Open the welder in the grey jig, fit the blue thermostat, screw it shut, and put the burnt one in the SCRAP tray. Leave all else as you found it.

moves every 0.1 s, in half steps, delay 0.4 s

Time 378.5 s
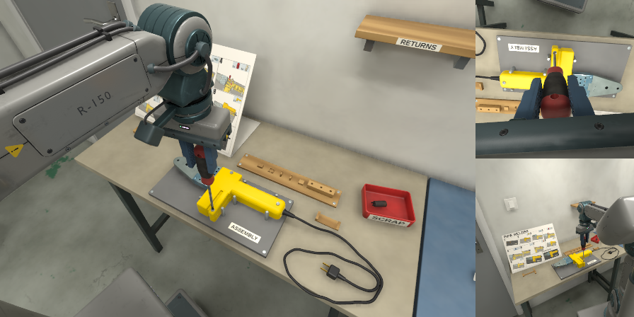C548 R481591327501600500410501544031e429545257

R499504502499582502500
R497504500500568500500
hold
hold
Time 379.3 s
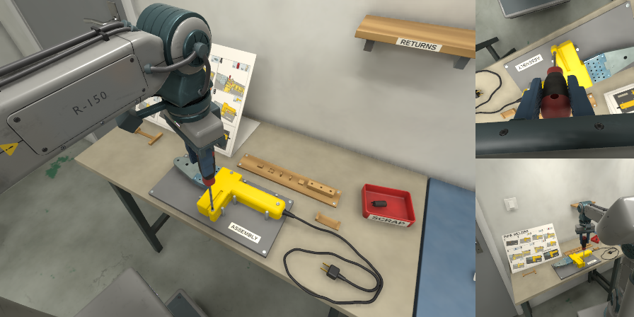C548 R481591327501600501438500578031e427546259

R500504500499532502500
R499504502499556502500
R499504502499548502500
hold
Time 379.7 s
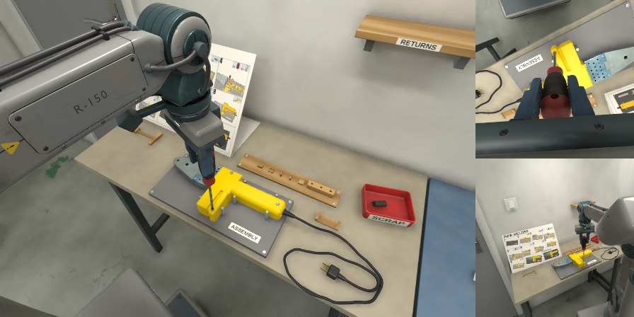C548 R481591328501600500438500578031e427546259

hold
hold
R500504500499516502500
R500504500499524502500
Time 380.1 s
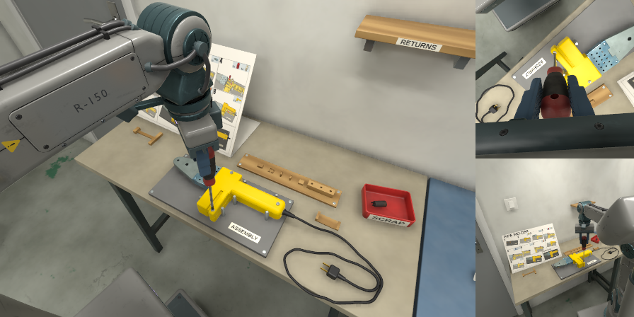C548 R480591328501600500461500592031e427546259

R500504500500520503500
hold
hold
hold
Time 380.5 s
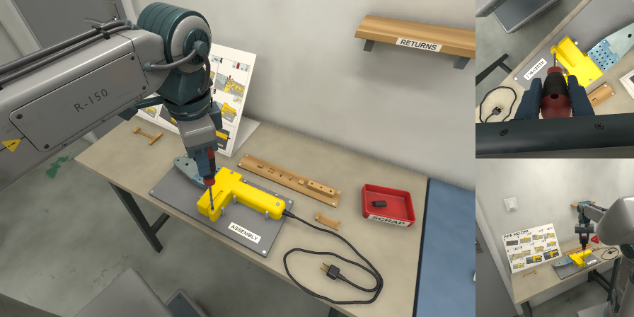C548 R480591328501600500467500595031e427546260

R500502500499494502500
R501500498499484502500
R501498498500486500500
R503492500500492500500
R503474500
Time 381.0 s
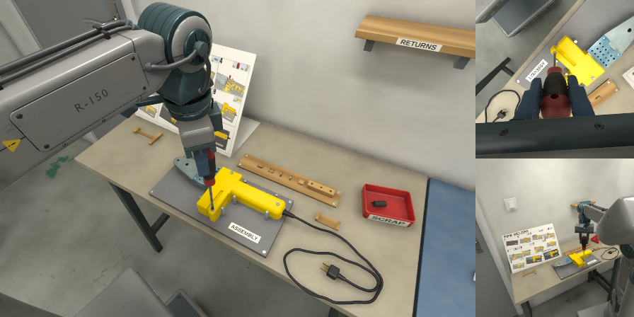C548 R480591328500600500469500595031e427546260

R506462502498496499500
R516470506497490495500
R533488514494480492500
R550502521490468487500
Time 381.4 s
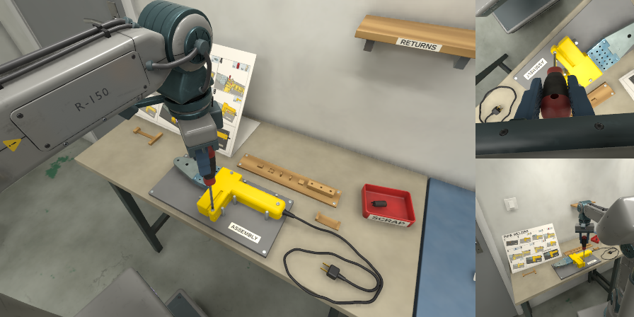C548 R481589328500600500462500593031e428545260

R563504527487460484500
R574508533483452480500
R587510536478446479500
R592514540473444480500
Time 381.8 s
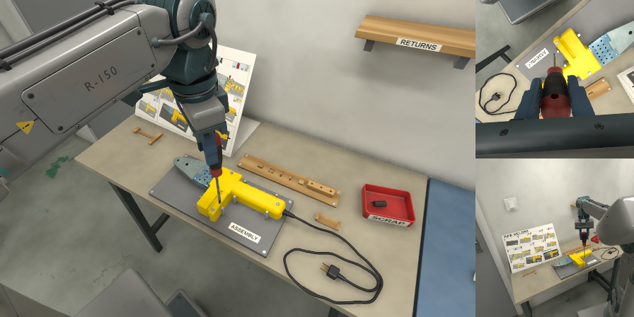C548 R487586330506600496451507587031e435545262

R593514538470444480500
R593518538469446482500
R593518536466446485500e582526545
R596522538463448485500e581530549
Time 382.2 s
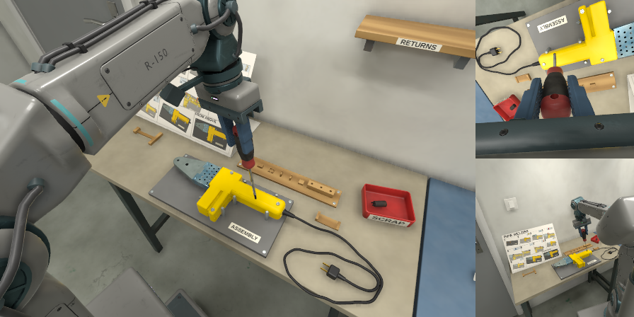C548 R504588337523596486426527561031e452545268

R599524538460448485500e576536553
R597526537456450487500e566538555
R598528535455452488500e561542558
R600530536454456490500
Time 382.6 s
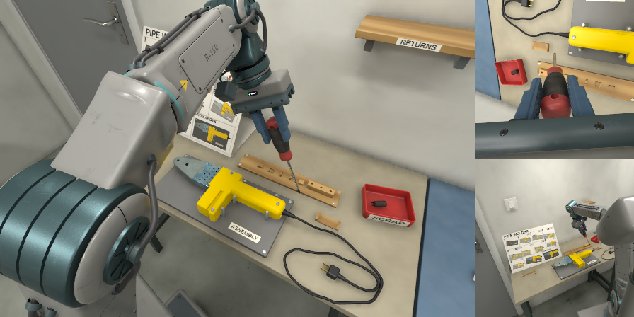C548 R523592345541588475414546521031e470551278

R601530535451458490500
R602532533448460493500
R604534532447462495500
R607536532444464495500
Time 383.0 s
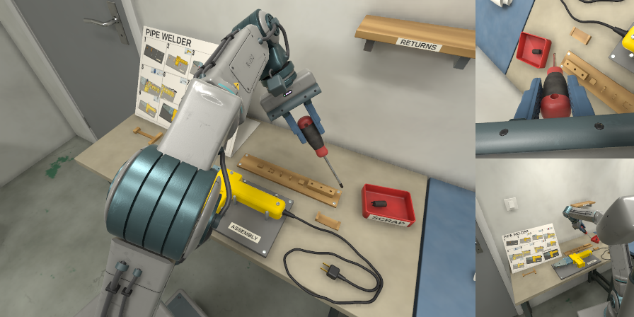C548 R543597353557575466418552476031e483559289

R607538532444466495500
R599548528449470496500
R587558523453476497500e537572546
R561570517466484497500e533562533
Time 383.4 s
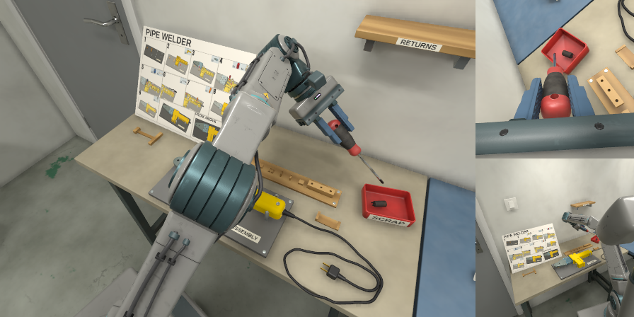C548 R561603359568560459429540442031e490568299

R536578509480492499500
R514566502
R504548498
R500524497
